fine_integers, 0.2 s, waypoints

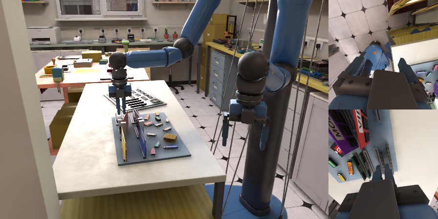R 576 -172 52, 0 0 -100, 97 -23 0, 13. L 354 365 114, 1 1 -100, 81 -59 0, 94. Base. Camera 827 879 477, -37 -85 -37, -92 40 0
57559,-17202,5174,24666,19445,-85,1279,35390,36453,11427,-27962,-14227,-241,9400,0,0,0

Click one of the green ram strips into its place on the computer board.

57612,-17211,4076,24657,19436,-57,1279,35388,36454,11429,-27962,-14227,-246,9400,-2,-7,-3
